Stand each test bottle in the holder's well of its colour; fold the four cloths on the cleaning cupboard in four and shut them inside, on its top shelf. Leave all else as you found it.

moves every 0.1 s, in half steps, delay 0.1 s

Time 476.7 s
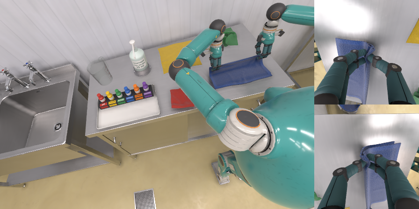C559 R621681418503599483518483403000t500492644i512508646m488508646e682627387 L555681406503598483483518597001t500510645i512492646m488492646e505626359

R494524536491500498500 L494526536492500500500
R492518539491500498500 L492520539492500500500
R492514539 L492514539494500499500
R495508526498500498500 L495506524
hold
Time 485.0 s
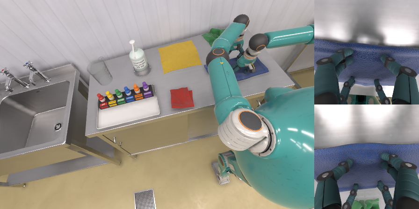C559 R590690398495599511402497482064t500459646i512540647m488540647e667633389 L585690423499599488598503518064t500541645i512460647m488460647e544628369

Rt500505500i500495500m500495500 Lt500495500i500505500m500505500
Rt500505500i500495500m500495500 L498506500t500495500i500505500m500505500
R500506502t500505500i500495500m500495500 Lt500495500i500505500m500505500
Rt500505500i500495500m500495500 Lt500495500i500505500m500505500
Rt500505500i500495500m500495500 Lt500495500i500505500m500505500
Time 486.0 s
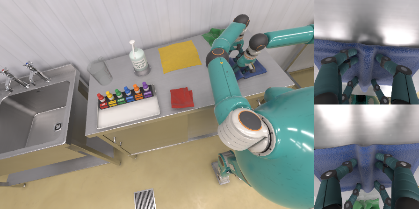C559 R590690398495599511402497482041t500469645i512528647m488527647e668633389 L585690423499599488598503518042t500531646i512470647m488473647e544628369

Rt500504500i500495500m500494500 Lt500494500i500505500m500506500
Rt500504500i500495500m500494500 Lt500494500i500505500m500506500
Rt500504501m500494500 Lt500494500i500505500m500506500
Rt500504501i500496501m500494500 Lt500494500i500505500m500506500
R500510502t500504501i500496501m500494500 Lt500494500i500505500m500506500
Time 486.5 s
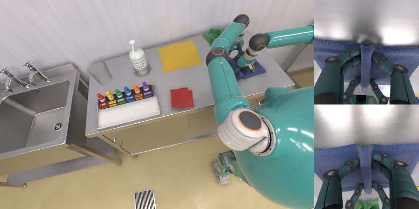C559 R590690398495599511402497482029t500474645i512521646m488520647e668633389 L585690423499599488598503518028t500523646i512477646m488480647e544628369

Rt500505500i500496500m500494500 Lt500494500m500506500
R500508500t500505500i500495500m500494500 L500510500t500495500i500504501m500506500
Rt500505500i500495500m500494500 Lt500495500i500504501m500506500
Rt500505500i500496500m500494499 Lt500495500i500504500m500507499
R500510500t500505500i500496500m500493499 L500508500t500494500i500505500m500507499
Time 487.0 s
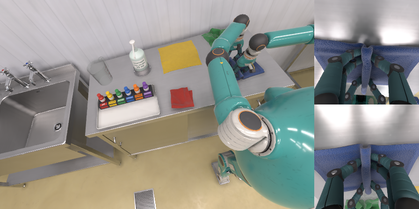C559 R590690398495599511402497482015t500481645i512514646m488513647e667633389 L585690423499599488598503518014t500516646i512483647m488486648e544628369

Rt500505500i500496500m500494499 Lt500499500i500505500m500508499
Rt500500501i500496500m500494499 Lm500503499
Rt500499500i500496500m500494499 Lt500500499i500505500
Ri500495500m500493499 Li500506500
R502510502m500493499 L500508500
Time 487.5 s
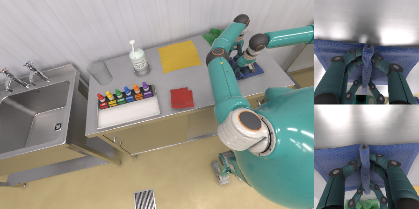C559 R589690398494599512402497482009t500483646i512510646m488508647e667633389 L585690423499599488598503518010t500515646i512487647m488489648e544627369

Ri500495500m500498499 Li500501500m500503499
Ri500495500 Lt500488496i500508497m500510496
Ri500495500 Lt500478490i500515493m500518492
Ri500499500m500497499 Lt500473485i500520490m500522489
Rt500511496i500492496m500490496 Lm500522489
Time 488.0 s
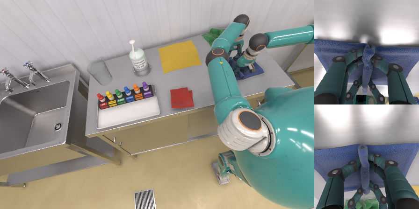C559 R589690398494599511402496482008t500481646i512506647m488508647e667633389 L585690423499599488598503518005t500513645i512490646m488490647e544627369

Rt500520491i500485492m500482492 L500508500t500476487
Rt500527486i500480489m500478488
R502508500t500526487 L500510500
R502508500m500480489
R502510500
hold
R502510500
hold
R502512500
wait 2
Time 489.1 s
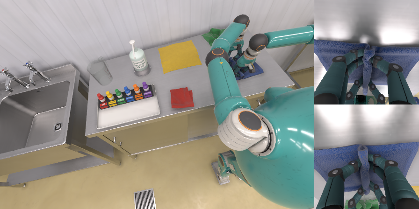C559 R590690398494599512402496482004t500484644i512504646m488505646e668633389 L585690423499599488598503518004t500512644i512491646m488491646e544628369

R502492500 L500492502
R502474500 L500472502
R500460500 L498458502
R500454498 L498452500
R502456498500498500500 L498456498500498498500
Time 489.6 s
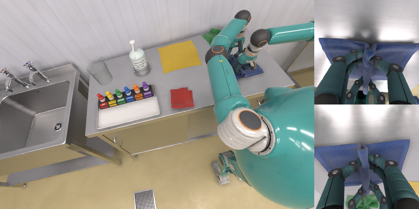C559 R590684398494599512402496482004t500484645i512504646m488505646e668631389 L585683424499599488598504518004t500512644i512491646m488491646e543625369

R502458500 L498456500498496498500
R500458500500496500500 L498458502498494500500
R502456500500494500500 L498456500500494500500
R502458500500494500500 L496456501500494500500
R504458499500494500500 L494456499500494500500
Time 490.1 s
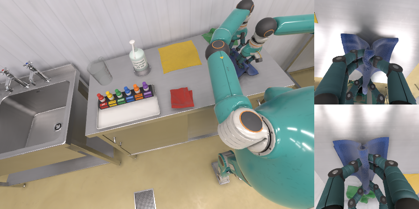C559 R590671398494599512402496478004t500484644i512504646m488505646e668624390 L585671423500599487597503522004t500512644i512491646m488491646e543618369

R506458501498490498500 L496458499500490500500
R509456502498484498500 L496456499500484500500
R511454504500480500500 L496454499500480500500
R515456503500478500500 L496456499500478500500
R519468504500478500500 L496466499500476500500
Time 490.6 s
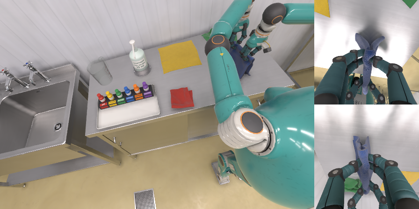C559 R592659399492599510406496465003t500484644i512504646m488505646e669618390 L584659423501599488594503534004t500512644i512491646m488491646e542612369

R522480507502476500500 L498476500500474500500
R525492511502474500500 L500486502502472500500
R527496512502472500500 L505492503502472500500
R530498516504472499500 L507494503504470499500
R530500516504472499500 L509496502504470499500
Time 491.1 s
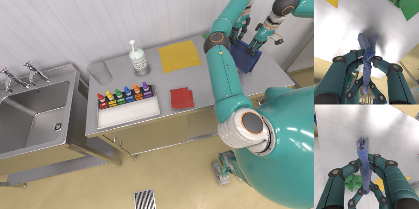C559 R598654401490599510417497444003t500484644i512504646m488505646e676616389 L584654423504599490583503556003t500512644i512491646m488491646e540608368

R530502516504472499500 L506498501504470499500
R528504516504472499500t500524488 L506500501502470500500
R529504518504472499500 L506500501504470499500
R529504518504472499500 L508500500504472499500
R526502517504472499500 L506502499504472499500
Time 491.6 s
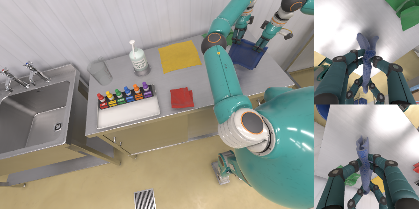C559 R606654406487599510435500424003t500485644i512504646m488505646e684617387 L587653423506600495565500576003t500512644i512491645m488491646e538608368

R527502519506472499500 L508502498504470499500
R525502519505472497500 L508502498504470499500
R527502519503472497500e523496491 L510502498504470499500
R525504519503472497500 L510502498503470497500
R523504522505474497500 L510500498503472497500
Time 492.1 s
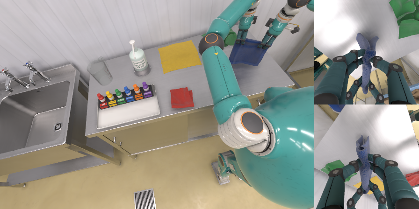C559 R613654411486598510457503410003t500485644i512504646m488505646e690617385 L590653422508600501543496590003t500512644i512492645m488491646e535608368

R524504523505474497500 L510502498503472497500
R522502526506472499500 L510502500506470499500
R522500526506472499500 L512502499506470499500
R522500526507472496500 L513500501505470497500
R520502526507472496500 L513502501505472497500
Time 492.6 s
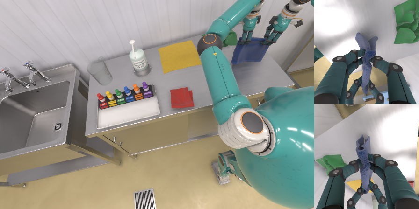C559 R618654417484598511482508402003t500485644i512504646m488505646e694617383 L593653422509599507518491598003t500512644i512492645m488491646e534608367

R520502526507474496500 L513502501505472497500
R520502524507474496500 L514504499505472497500
R518500525507474494500 L516504499505472497500
R518500525507474494500 L516506499507472496500
R515500523505474497500 L515506501507472496500
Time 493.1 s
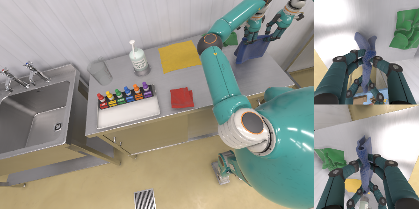C559 R623654423485598514507515401002t500485644i512504646m488505646e695617382 L598653422509598515493486599003t500512644i512492645m488491646e534608367

R510502516503484497500 L508504500503482497500
hold
hold
hold
hold
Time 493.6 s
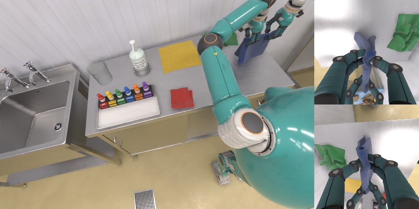C559 R625655426485598514517517403002t500485644i512504646m488505646e696617382 L599654422509598518483483597003t500512644i512492645m488491646e534608367

hold
hold
hold
hold
hold
